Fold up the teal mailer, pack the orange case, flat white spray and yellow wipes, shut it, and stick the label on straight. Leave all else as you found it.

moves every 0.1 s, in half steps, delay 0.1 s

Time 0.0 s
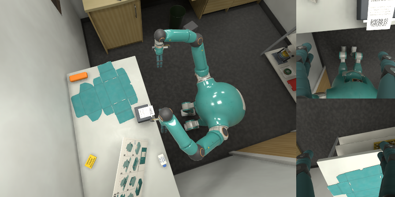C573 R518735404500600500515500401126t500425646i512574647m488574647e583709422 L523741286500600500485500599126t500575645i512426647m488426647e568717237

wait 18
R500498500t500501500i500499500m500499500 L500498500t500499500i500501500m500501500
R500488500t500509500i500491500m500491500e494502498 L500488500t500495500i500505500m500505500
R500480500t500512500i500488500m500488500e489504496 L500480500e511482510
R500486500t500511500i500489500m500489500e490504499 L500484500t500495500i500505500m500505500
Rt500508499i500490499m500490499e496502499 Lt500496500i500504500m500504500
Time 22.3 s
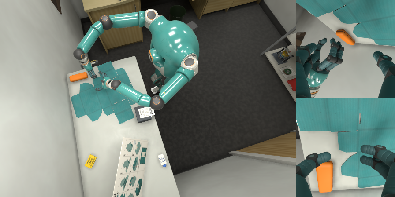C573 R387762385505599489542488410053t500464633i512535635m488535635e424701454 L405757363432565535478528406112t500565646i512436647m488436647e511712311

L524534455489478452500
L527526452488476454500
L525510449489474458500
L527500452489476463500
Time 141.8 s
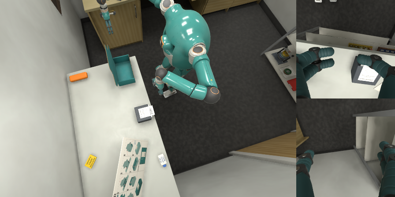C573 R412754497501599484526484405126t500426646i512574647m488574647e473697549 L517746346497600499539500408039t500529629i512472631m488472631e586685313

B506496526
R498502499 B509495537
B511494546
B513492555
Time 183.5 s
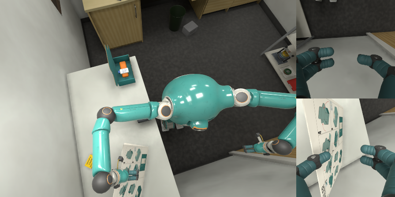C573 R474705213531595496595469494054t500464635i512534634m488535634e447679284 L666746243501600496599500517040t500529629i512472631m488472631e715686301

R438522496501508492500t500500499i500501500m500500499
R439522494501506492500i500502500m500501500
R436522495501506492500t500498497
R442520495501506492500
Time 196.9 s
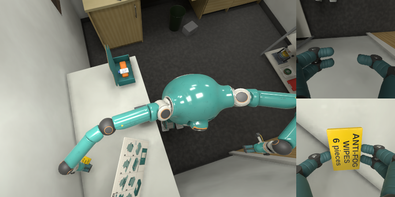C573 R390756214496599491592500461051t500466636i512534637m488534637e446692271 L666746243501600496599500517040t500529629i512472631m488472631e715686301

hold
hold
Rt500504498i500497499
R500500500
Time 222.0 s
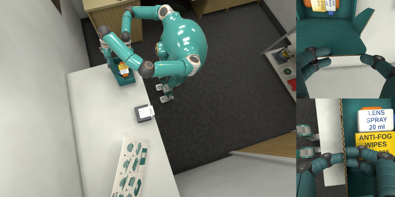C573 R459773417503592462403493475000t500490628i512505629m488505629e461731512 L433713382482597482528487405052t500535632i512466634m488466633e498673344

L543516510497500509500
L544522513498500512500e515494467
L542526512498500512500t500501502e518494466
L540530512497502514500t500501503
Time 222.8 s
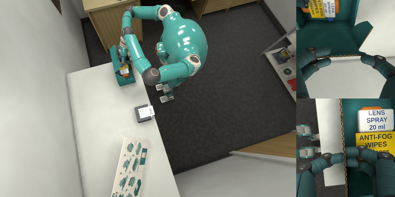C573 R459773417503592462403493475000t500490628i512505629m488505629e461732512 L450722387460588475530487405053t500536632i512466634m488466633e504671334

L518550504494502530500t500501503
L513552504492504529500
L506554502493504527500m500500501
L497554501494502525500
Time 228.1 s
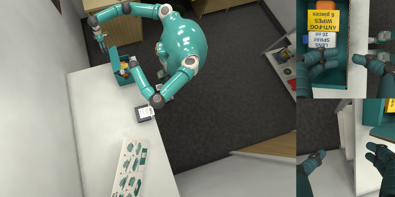C573 R405756444507597477525476406079t500452645i512548647m488548646e456715505 L466765394484592535596507526022t500520630i512481630m488481630e513703309

hold
L501518498t500499500i500501500m500501500
L499536496
L499542496
L499538496
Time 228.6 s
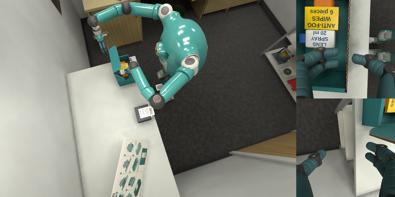C573 R405756444507597477525476406079t500452645i512548647m488548646e456715505 L466770393484592535596507526020t500519630i512482630m488481630e513707309

L501524498
hold
L500500500
Lt500496500i500504500m500504500
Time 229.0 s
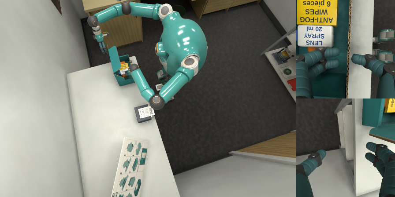C573 R405756444507597477525476406079t500452645i512548647m488548646e456715505 L466774393484592535596507526020t500519630i512482630m488482630e513708309

Li500505500
Lt500496500m500505500
Lt500496500i500505500m500505500
Li500505500m500505500
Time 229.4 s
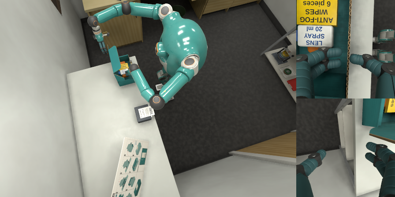C573 R405756444507597477525476406079t500452645i512548647m488548646e456715505 L466774393484592535596507526011t500515630i512487630m488487630e513708309

Lt500502500i500505500m500505500
Li500505500m500505500
Li500505500m500505500
Lt500501500i500505500m500505500
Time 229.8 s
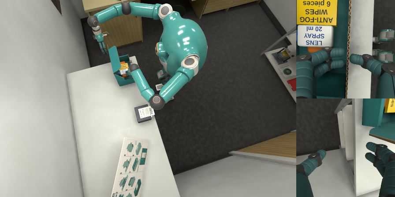C573 R405756444507597477525476406079t500452645i512548647m488548646e456715505 L466774393484592535596507526007t500516630i512492631m488491630e514708309

Lt500496498i500501499m500501499
Lt500490496i500505497m500505497
Lt500494500i500501500m500502500
Lt500498500i500501500m500501500
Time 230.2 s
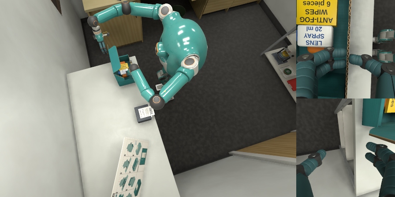C573 R405756444507597477525476406079t500452645i512548647m488548646e456715505 L466774393484592535596507526000t500512629i512495630m488495630e513708309

Lt500493496i500507496m500506497
Lt500486489i500513491m500511492
Lt500484488i500514490m500513491
Lt500483489i500515491m500513492
R504500499
R509500499
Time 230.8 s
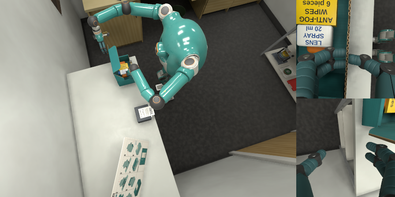C573 R405756444507597477525476406079t500452645i512548647m488548646e456715505 L466774393484592535596507526000t500511629i512496630m488496629e513708309

R510500501 Lt500484488i500515490m500514491
R512500502
R522502510498500499500 L499506502
R535502516496500499500 L499510502
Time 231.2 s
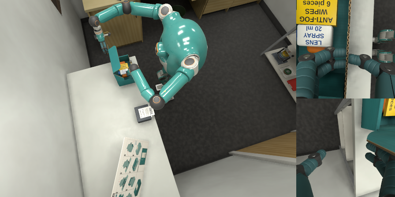C573 R409757444507597477525476406079t500452645i512548647m488548646e457716509 L466774393484592535596507527000t500511629i512496630m488496630e514708309

R540502518494500498500e518500546 L500512500
R540502513494500498500 L500516500
R542500508494500498500
R544498500495498496500
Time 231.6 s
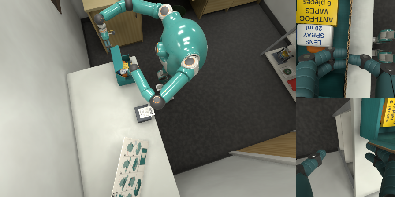C573 R416757447507596473525472407079t500452645i512547647m488548646e460716516 L466774393484592535596507526000t500511628i512496630m488496629e514708309

R541498491495498496500
R537496483494500498500
R536496476494498498500
R533494471494498498500i500503500
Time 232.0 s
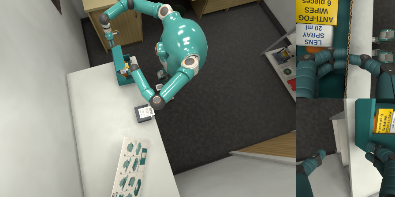C573 R427756444509595469524468408078t500452645i512545647m488548646e463718521 L466774393484592535596507526000t500511628i512497629m488496629e514709309

R529494465
R524496462
R516498459i500504499
R509498461i500501500
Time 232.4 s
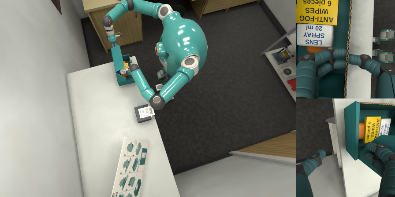C573 R432755436510594468524466409077t500452645i512548647m488544647e461719518 L466774393484592535596507526000t500511628i512496629m488496629e514709309

R501498484m500504500
R494500513i500499500m500505500 Lt500487492i500511493m500510494
R491500527 Lt500495498i500504498m500504498
R489500528m500504500 L500512500t500501500i500499500m500499500
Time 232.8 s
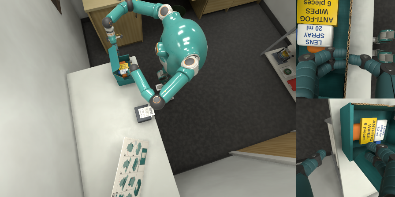C573 R432755436510594468525466409079t500452645i512548647m488547647e461719517 L466774393484592535596507526000t500511628i512496629m488496629e514709309

R485500525 L500508500t500502500i500498500m500498500
R482498521 L500504500t500504500i500497500m500497500
R482498521502500501500 L500498500t500505500i500496500m500496500
R482498521m500500499 L500490500499502502500t500513502i500484501m500484501e500486500
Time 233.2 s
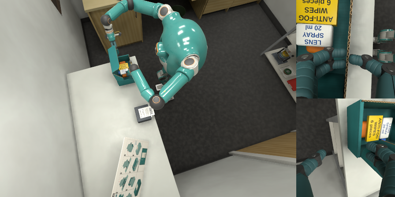C573 R428755442509594468525467409080t500452645i512548646m488550647e462718521 L466774393484592535596507526005t500515628i512493629m488494629e513709309

R480498521502500501500m500498499 L500468500499512504500t500518503i500481501m500481501
R477498520504500501500m500498500 L501448496496522507500t500519508i500472509m500472509
R471496518504500501500 L507442473494528511500t500525515i500475515m500475515
R468496513504502499500t500495500i500504500m500504500 L515448448495530509500t500528514i500474514m500474514
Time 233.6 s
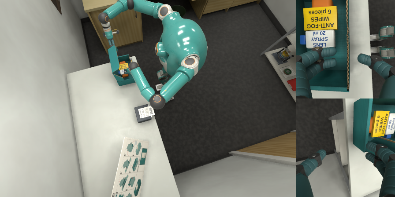C573 R423754446509595470525469408079t500452645i512548646m488548646e462717521 L467765391484593534598513512053t500537637i512467638m488467638e516702307

R463494502501504496500t500493500i500506500m500506500 L520458422497530509500t500518509
R458492492498508493500i500506500 L525470407497528508500i500487503m500487504
R456492485497512491500 L527478401496526507500m500493501
R458490482496514488500 L523476400496528507500
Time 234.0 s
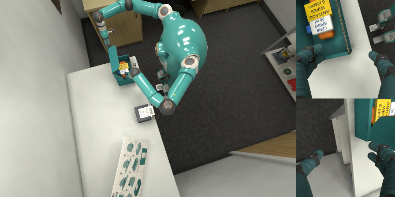C573 R414752445512594469518467407091t500445645i512553647m488554646e459716514 L472757371485592535598520490091t500556646i512447647m488447647e532698297

R468486476496514488500 L509476406496530505500e561480476
R482484473499514489500 L485478413496530505500
R499484472501514490500 L446482435496530505500
R509482473501514492500 L414486454499530504500
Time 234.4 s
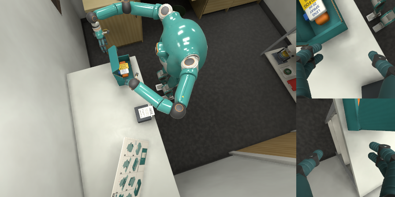C573 R410748440517592465505464407091t500445645i512554647m488554646e456714505 L468752353489593536592523469092t500555646i512446647m488446646e539696294

R513480473501512492500e495486490 L400488466499528504500
R515480473501510492500e496484488 L399488468498528506500
R517480476503512492500 L409484482498528506500
R517478474503512492500 L420478500499526504500
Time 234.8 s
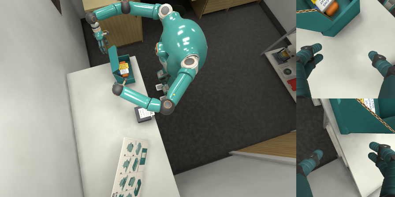C573 R413744434519592465494465406091t500445645i512554647m488554646e455712503 L447748346494592539582526449092t500555646i512446647m488446646e522700303

R517482474501510492500 L445476530501522503500
R515480473501510492500 L469472553503518503500
R517480474501512492500 L483470562503514503500
R517480474501512492500 L487472563503514503500e473484531
